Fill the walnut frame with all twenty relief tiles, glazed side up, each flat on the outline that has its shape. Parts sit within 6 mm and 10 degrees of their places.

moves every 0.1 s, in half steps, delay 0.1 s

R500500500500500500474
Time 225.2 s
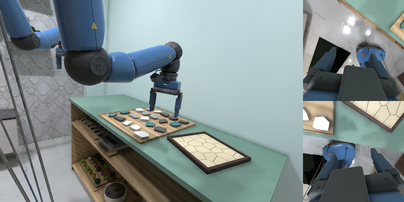C513 R514542400500600500590500457094e462499342 L358519508500600500590500457094e357484432

R508496496500502500500 L503502492
R520490490500506500500 L505506480
R546482478500516500500 L513518458
R575472463500524500500 L521534435
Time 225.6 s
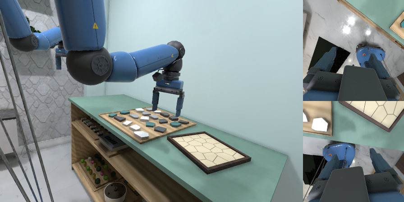C513 R517541399500600500589500454081e463499342 L358521505500600500590500457094e357485430

R595464455500530500500 L526542416
R603462450500532500500 L528540408
R605462448500534500500 L528534408
R607462451498534499500 L528528408
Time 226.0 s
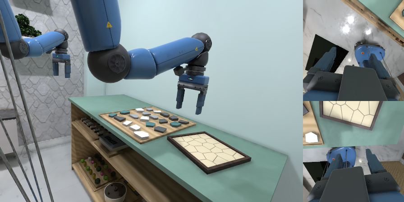C513 R538533389500600501576501435068e472497346 L364529487500600500590500457094e359494413

R607464451498534499500 L528522408
R605464450499534497500 L529518406
R605462450501534498500 L529514406
R605454450500534500500 L527510406
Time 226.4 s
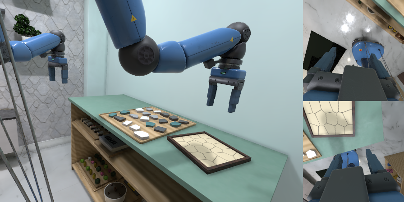C513 R562525378500600500556500417068e489492349 L371534466500600500590500457094e359499393

R605452450498534499500 L527506408
R605454450499534497500 L528504408
R597460454501532498500 L526506416
R584466460500526500500 L522512427
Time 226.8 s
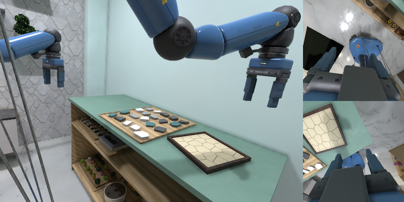C513 R585515367500600500532500405068e509480348 L377535446500600501590501457094e355500375

R563474472498520499500 L518514445
R540482482499514497500 L510510465
R520492492501506498500 L503504484
L500502494
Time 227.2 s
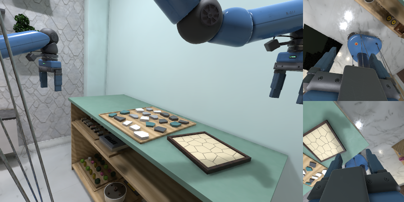C513 R598511361500600500519500402068e521469346 L380538435500600500590500457094e350499364

hold
hold
hold
B502500503
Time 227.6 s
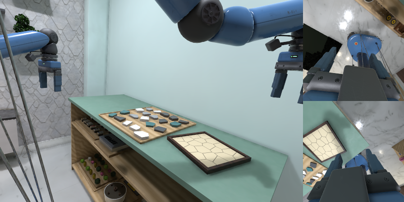C513 R598511361500600500519500402068e521469346 L380538435500600500590500457094e350499364

B506501509
B512503519
B518504528
B524505536
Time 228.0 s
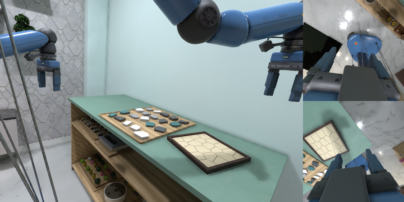C513 R598511372500600501523501403068e522469352 L377537437500600501592500460094e350499365

B528506542
B531507548
B534508552
B535509555
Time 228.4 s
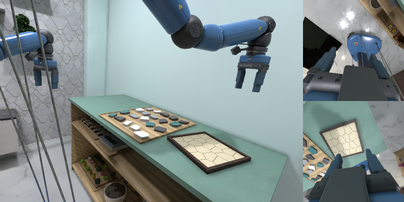C513 R594511413500600500536500407068e521469380 L367538447500600500596500473094e349499371

B536509556
B535509556
B534508553
B531507549
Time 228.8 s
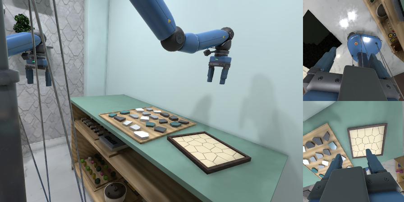C513 R581511462500600500552500414068e515469417 L351538457500600500600500490094e347499378

B528506544
B524506538
B519504530
B513503521
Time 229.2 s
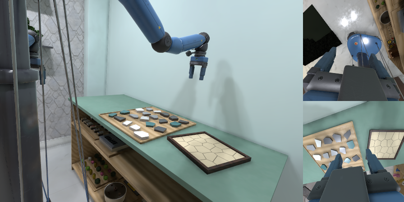C513 R566511497500600500562500422068e506469445 L339538462500600500600500503094e344499384

B507501512
hold
hold
hold
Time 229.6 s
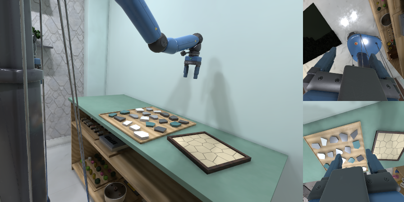C513 R561511505500600500565500424068e502469454 L335538463500600500600500506094e344499385

hold
hold
hold
L499502502
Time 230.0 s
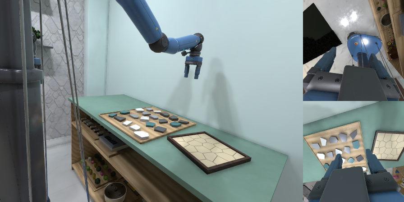C513 R562511504500600500565500424068e502469453 L336538462500600500600500506094e344499385

R501506498e500506500 L500506500e500506500
R501516496e500516500 L501514498e500516500
R501524498e500526500 L501522498e500526500
R500530500e500532500 L501530498e500534500
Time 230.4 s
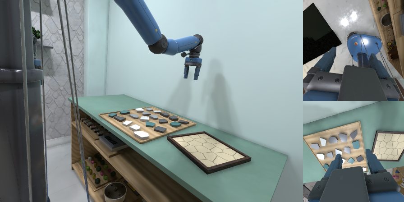C513 R562513504500600500565500424068e502471453 L336540463500600500600500506094e344500385

R499538502e500538500 L500538500e500538500
R499546502e500542500 L499548502e501540498
R500550500e498542499 L500552500e501540498
R500544500e500542500 L500544500e501540498
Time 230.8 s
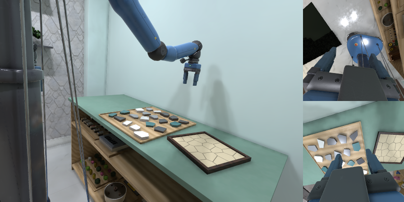C513 R562523504500600500565500424068e502479453 L336550463500600500600500506094e344508385

R501540498e500540500 L500540500e500540500
R500540500e500540500 L500540500e500540500
R500538500e500540500 L498538499e500540500
R500538500e500540500 L498538499e500540500
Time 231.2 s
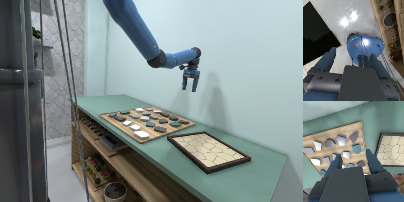C513 R562532504500600500565500424068e502488453 L336560463500600500600500506094e344517385

R500536500e500540500 L500538500e500540500
R500540500e500540500 L500540500e500540500
R500538500e500540500 L500538500e500540500
R500540500e500540500 L500540500e500540500
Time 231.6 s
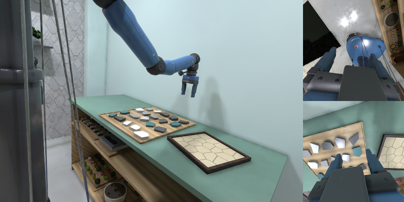C513 R562541504500600500565500424068e502497453 L336568463500600500600500506094e344526385

R500540500e500540500 L500538500e500540500
R500538500e500540500 L500536500e500540500
R500538500e500540500 L500540500e500540500
R500538500e500540500 L500540500e500540500
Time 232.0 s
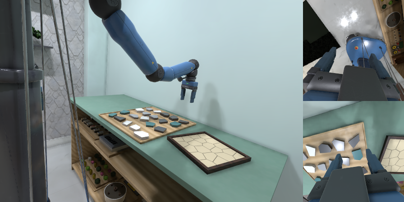C513 R562550504500600500565500424068e502506453 L336577463500600500600500506094e344535385

R500538500e500540500 L501540498e500540500
R499540497e500542500 L500540500e500540500
R499540497e500542500 L500540500e500540500
R500540500e500540500 L500538500e500540500
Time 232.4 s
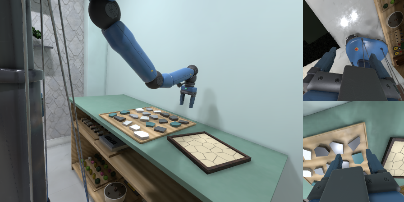C513 R562559504500600500565500424068e502515453 L336586463500600500600500506094e344544385

R500538500e500540500 L500536500e500540500
R500536500e500540500 L500538500e500540500
R500538500e500540500 L500540500e500540500
R500540500e500540500 L500540500e500540500
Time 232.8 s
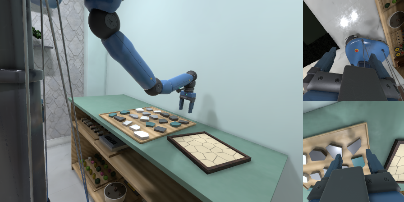C513 R562568504500600500565500424068e502524453 L336595463500600500600500506094e344553385

R500540500e500540500 L500538500e500540500
R500536500e500540500 L500536500e500540500
R500528500e502538501 L500530500e499540502
R500520500e502530501 L498520499e499532502
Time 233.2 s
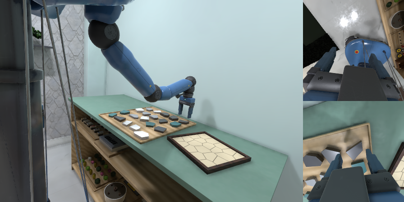C513 R562576504500600500565500424068e502532453 L336603463500600500600500506094e344562385

R500512500e500516500 L498512499e499518502
hold
hold
R500522500
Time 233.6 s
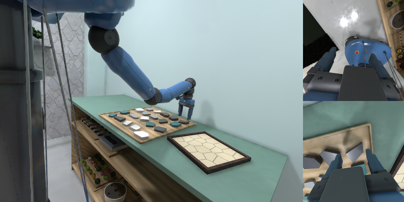C513 R562578504500600500565500424068e502537454 L336605463500600500600500506094e344566385

R502540501
R502536501
R502522501
R501510498
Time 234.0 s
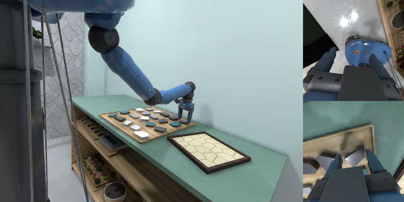C513 R562585504500600500565500424068e502537453 L336605463500600500600500506094e344566385

hold
R500500500
R500500500500500500481
hold
hold
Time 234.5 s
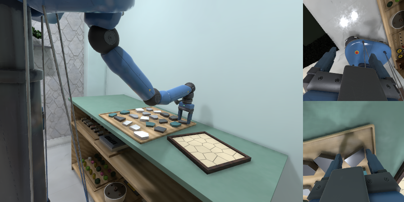C513 R562586504500600500565500424068e502537453 L336606463500600500600500506094e344566385

hold
hold
hold
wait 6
R500484500
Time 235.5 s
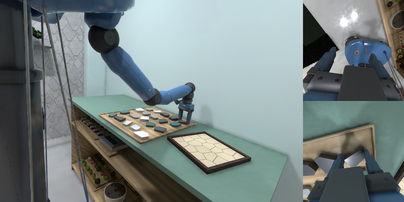C513 R562586504500600500565500424058e502537453 L336606463500600500600500506094e344566385

R501468496500502500500
R506460483500510500500
R515464465500524500500
R529478432500544500500
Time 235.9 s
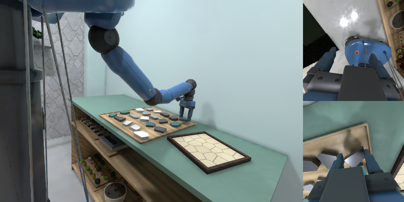C513 R563579502500600500560500420058e502537453 L336606463500600500600500506094e344566385

R543492403500564500500
R549500386499576502500
R552500378497580501500
R555500375498582499500
